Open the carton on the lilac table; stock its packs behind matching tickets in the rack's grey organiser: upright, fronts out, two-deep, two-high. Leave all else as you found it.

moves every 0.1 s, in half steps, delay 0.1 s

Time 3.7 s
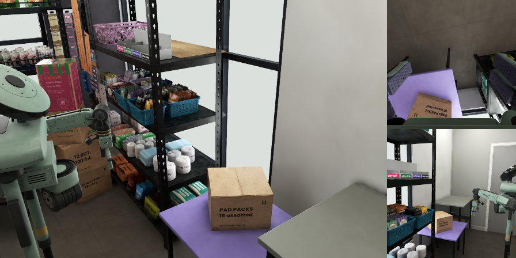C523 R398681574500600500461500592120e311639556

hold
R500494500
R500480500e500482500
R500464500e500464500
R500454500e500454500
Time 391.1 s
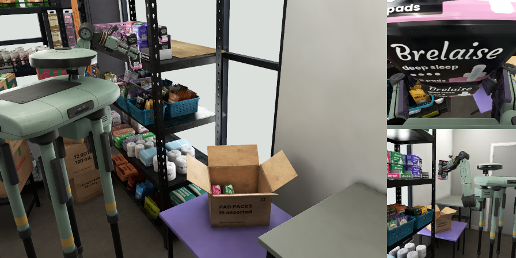C523 R421568665584546528531500405086e341626655

R458452587502468499500
R460452581502470499500
R466462566502476499500
R477472550500482500500
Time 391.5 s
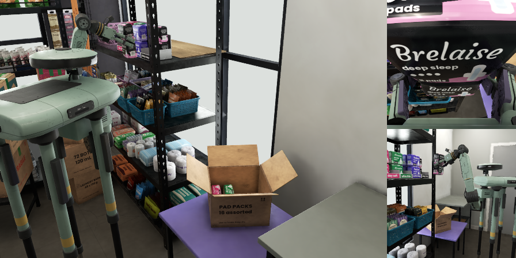C523 R411557684576546546552499415086e339615649

R489486526
R497496510503496501500
R501500502
hold
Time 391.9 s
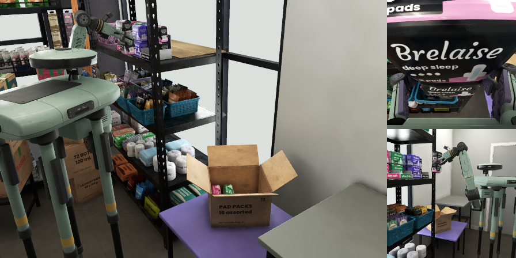C523 R410556688573547549556500417086e339613648

hold
hold
hold
hold
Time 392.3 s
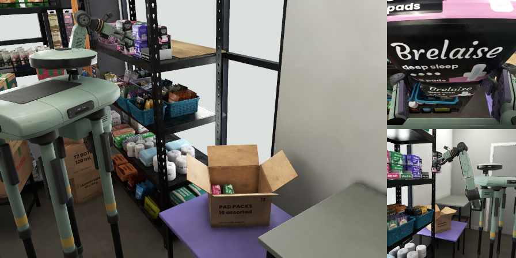C523 R410556688573546550556500417086e339613648

hold
hold
hold
R521500515
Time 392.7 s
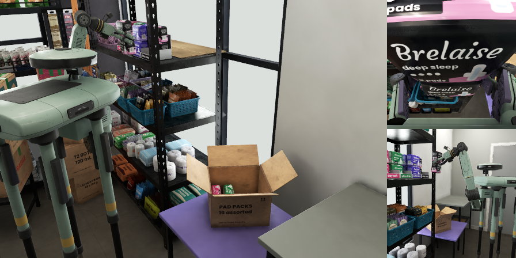C523 R410556688573546550556500417086e339613648

R543500532
R557500539
R557500539498500501500e543488519
R552500537497500503500
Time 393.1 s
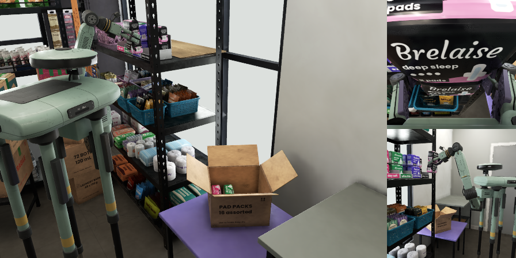C523 R419556694573547549556500417086e344612650

R554500536498500505500
R553500534498498505500
R552500533497498503500
R549500534497500503500
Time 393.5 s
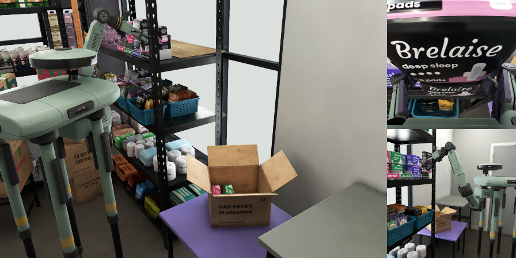C523 R432556703571551548556500417086e356606653

R545502531498500505500
R532510521
R517516510
R504522505500500500500
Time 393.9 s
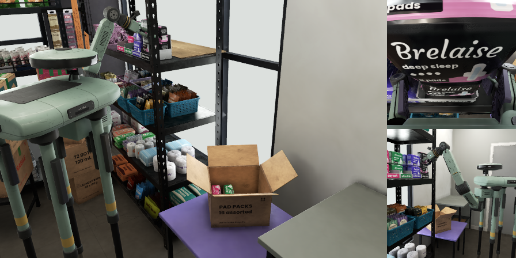C523 R439558707570553547556500417086e361605654

R500524500
R499524498
R497524499
R498524501
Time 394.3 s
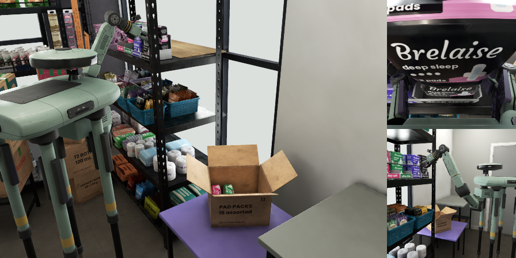C523 R439563708570554547556500417086e359608655

R500522500
R502512499
R500504500
hold
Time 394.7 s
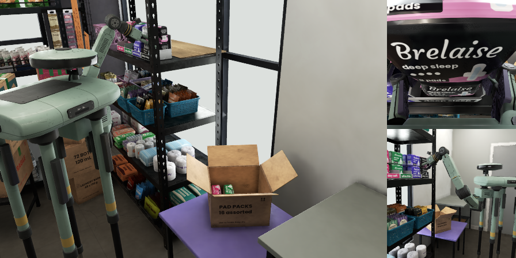C523 R439566708570553547556500417086e357612656

hold
hold
hold
R500500500500500500520
hold
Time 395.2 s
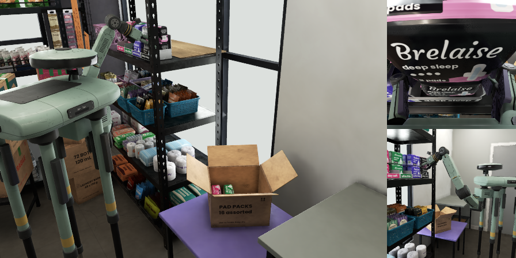C523 R439566708570554547556500417086e357612656

hold
hold
hold
hold
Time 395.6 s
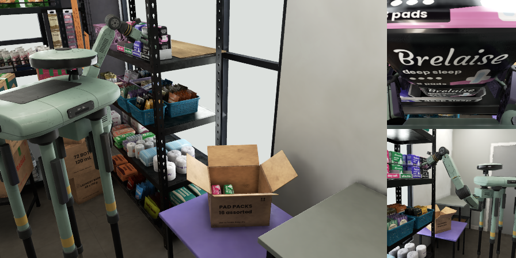C523 R439566708570554547556500417105e357612656

hold
hold
hold
hold
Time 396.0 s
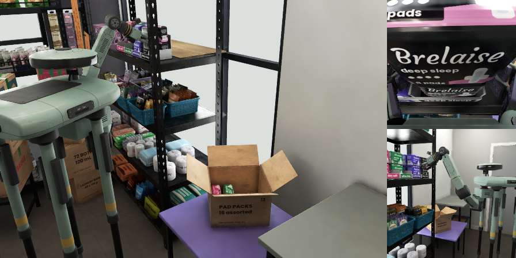C523 R439566708570554547556500417106e357612656

R497500497
R482498488e492506501
R464496476
R453496470
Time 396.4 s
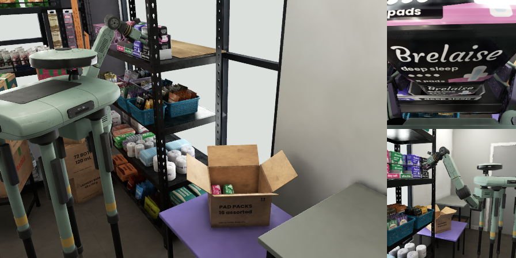C523 R438566707570554547556500417106e356612657

R450496468
R448492467
R441488461
R428482452
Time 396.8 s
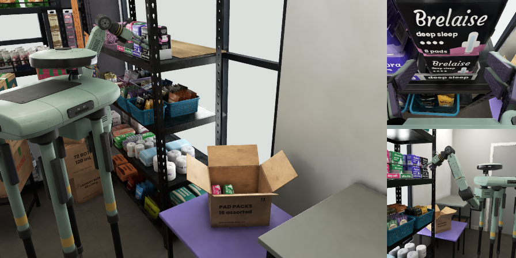C523 R426565699570553547556500417106e347614653

R419478445
R416476443e464494471
R419476445e459490463
R437482457e456486455
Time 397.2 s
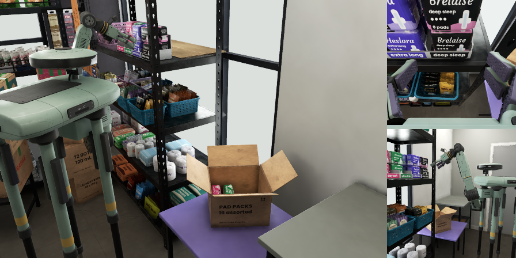C523 R411561689570553547556500417107e340613648

R454486467
R476492484
hold
hold
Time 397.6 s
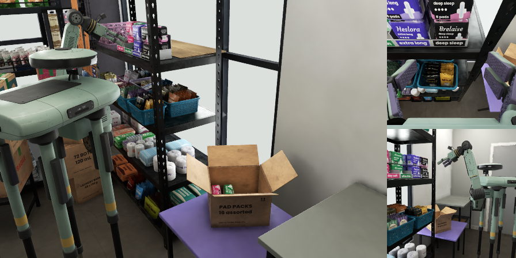C523 R400558681570553547556500417106e333611641

hold
E498502
E481519
E452548
E418582
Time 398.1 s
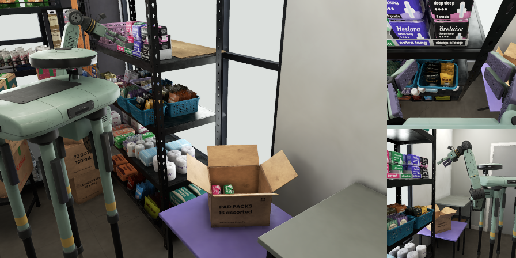C523 R400558682570554547556500417106e333611641

E392608
E382618
E390609
E417583
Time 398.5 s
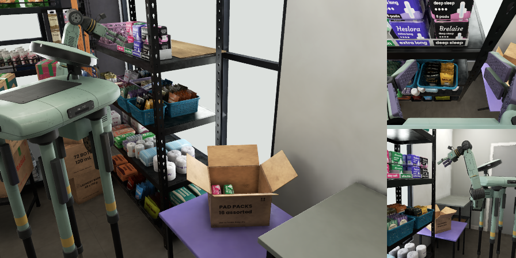C523 R400558682570554547556500417107e333611641

hold
hold
hold
hold
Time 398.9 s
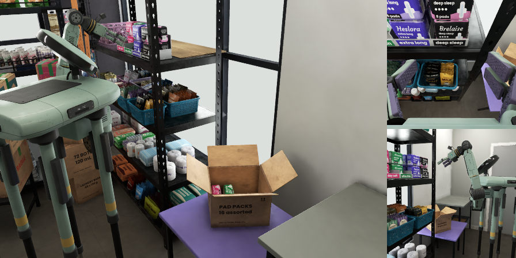C523 R400558682570554547556500417107e333611641

hold
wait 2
B500499500
B499497500
B497493500
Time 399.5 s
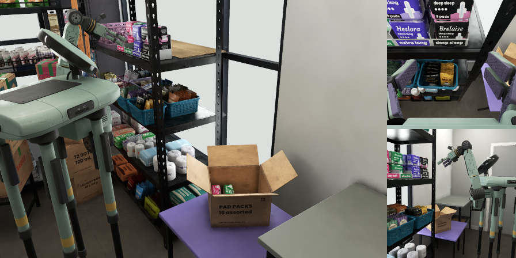C523 R400558681570554547556500417106e333611641

R501500498 B496488500
B494483500
B493479500
B492476500
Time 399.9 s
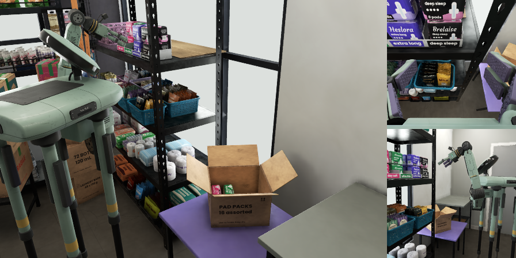C523 R404558677570554547556500417106e337611638

B491473500
B489468500
B488466500
B487463500
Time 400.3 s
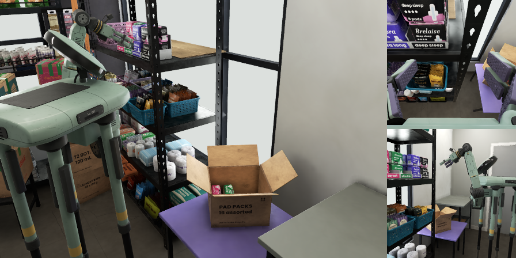C523 R415558666570554547556500417106e348611626

B487461500
B486458500
B485457499
B485457499
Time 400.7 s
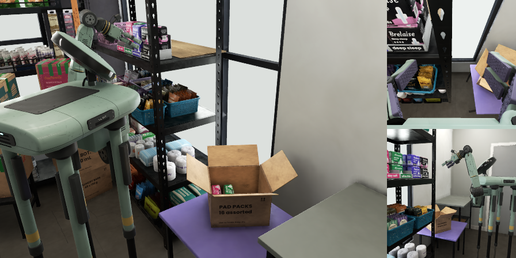C523 R426558655570554547556500417106e358611616

B485456500
B485455500
B485455500
B485457500
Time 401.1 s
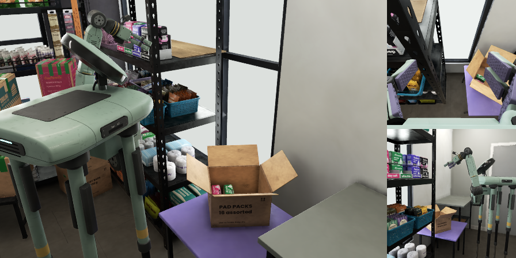C523 R441558640570554547556500417106e372611602

B485458500
B486459500
B487461500
B488463500
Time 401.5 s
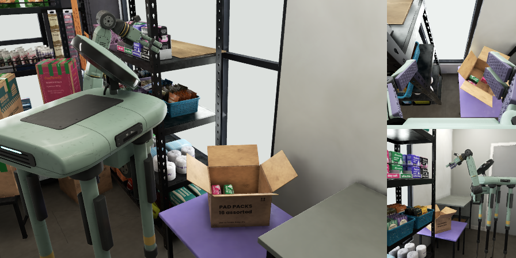C523 R454558626570554547556500417106e385611588

B488466500
B489468500
B490473500
B492476500
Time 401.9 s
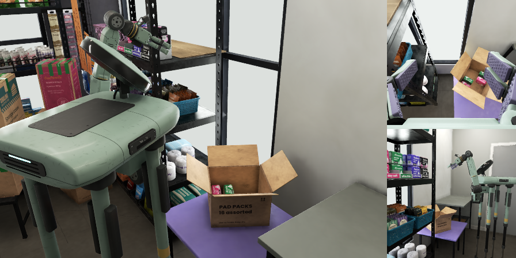C523 R464557615570554547556500417106e396611576

B493480500
B495483500
B496488500
B497493500
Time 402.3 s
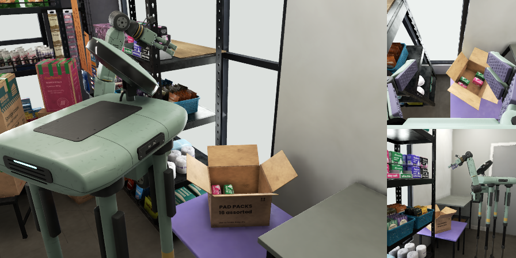C523 R470557609570554547556500417106e403611570

hold
hold
hold
hold
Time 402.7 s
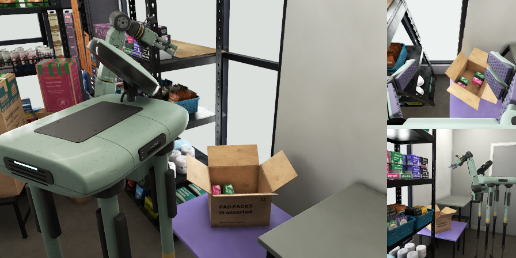C523 R471558608570554547556500417106e404611568

hold
R511518501503508504460
R521538502504518509460e494520508
R531556505506526514460e491526509
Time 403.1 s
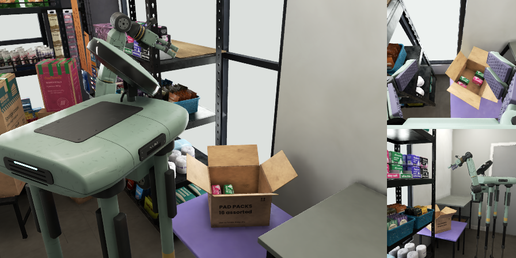C523 R473562608571555543550503414101e403613569

R534564504508530515460
R538568504508532515462e503536524
R539568507508532515500e499528515
R537568503510532516500e502524514
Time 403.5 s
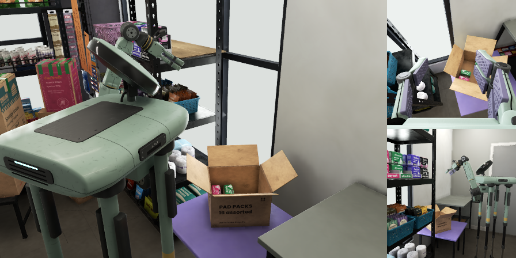C523 R480574609573560532531512406071e403619572

R537568503509532518500
R537570506507532517500e510522519
R537570506507532517500e505518512
R536568505510532516500
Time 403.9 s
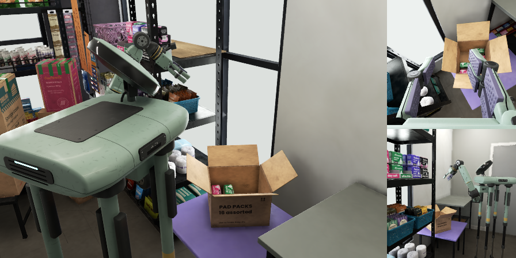C523 R489589610571568519506521402056e405625576

R538568504510532516500e515520519
R538570504507532517500e511510513
R537568503507532517500e515510515
R536568505510532516500
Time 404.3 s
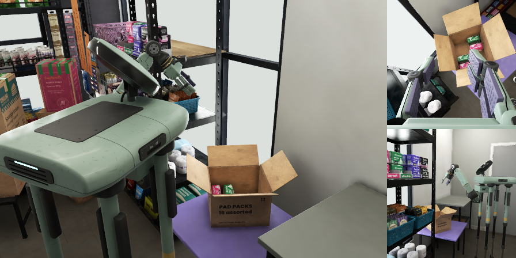C523 R496604611565576507480526405056e407628579

R537570506510532516500e522512518
R537570506509532518500e519500512
R536568505509530518500e522500514
R537568503510530516500
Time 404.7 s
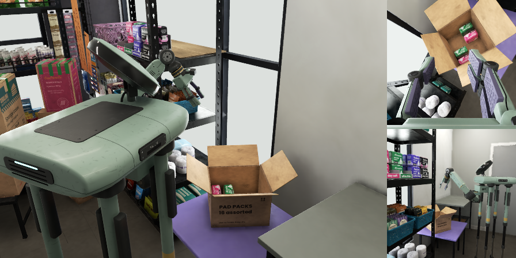C523 R505621612554584497452528417056e413630584

R537568506508532515500e529504517
R537570506507532517500e526492511
R536568505510530516500
R536568505510532516500
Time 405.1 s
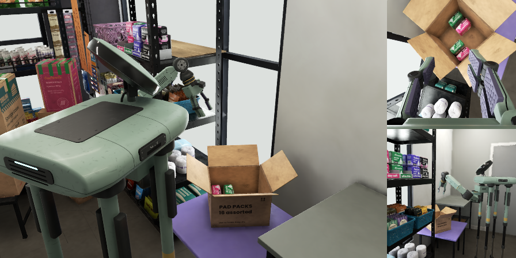C523 R512634613544590491433526430056e417630587

R537568506510532516500
R537568508510530516500e538488513
R536568505510530516500e536484509
R535568507510532516500e546494515
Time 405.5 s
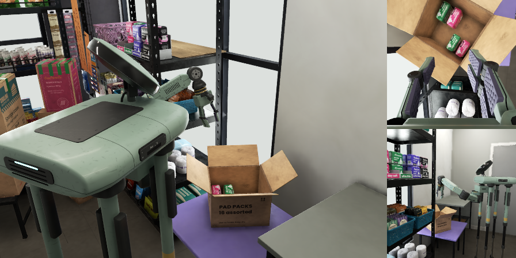C523 R521650615528595489414520452056e428630591

R537568508508532515500
R537568508510530516500
R536568505510530516500
R537570503510532516500
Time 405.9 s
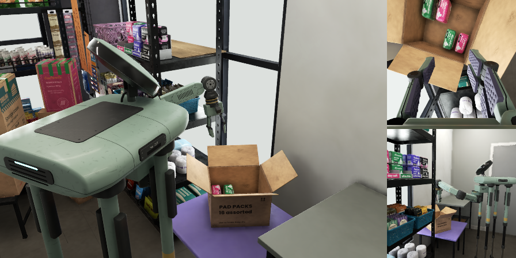C523 R528663616515598490405512472056e436632594

R537574506510530516500
R539586502508528515500
R537596499506520510500
R532602494503512506500
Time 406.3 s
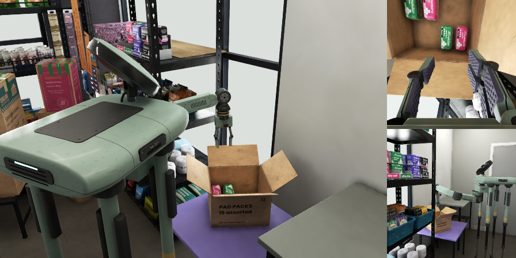C523 R536681617502600493400501494056e448636597

R529604492504506502500
R525604491
R519604490
R513608493
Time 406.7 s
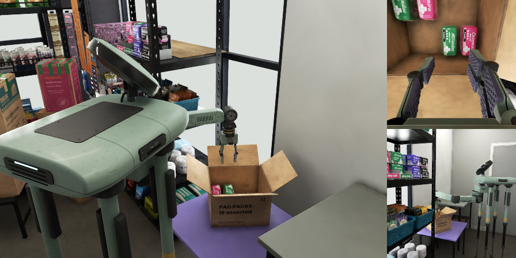C523 R543706615500600495400500498056e454649599

R505608498
R500608500
R500600500500500500500
R500578500
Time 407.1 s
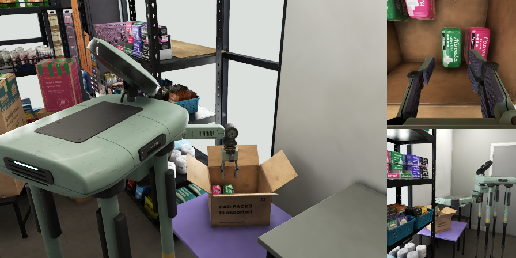C523 R543727615500600495400500498056e455658599

R500556500
R498530499
hold
hold
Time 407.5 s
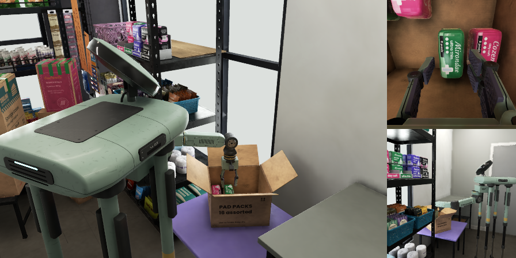C523 R543737614500600495400500498056e456664599

hold
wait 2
R500498500
hold
hold
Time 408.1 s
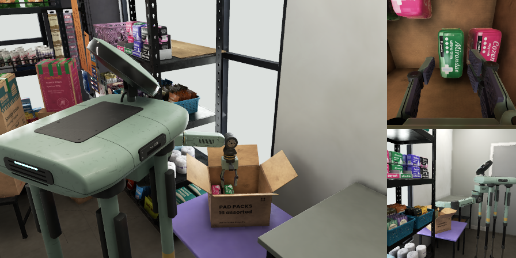C523 R543737615500600495400500498056e456664599

hold
R500518500
R500536500
R500542500
R500536500500498500500
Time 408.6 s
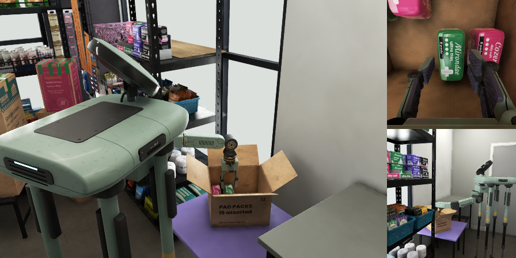C523 R543742614500600495400500498056e456666599

R500534500
R500534500
R500532500
R500528500
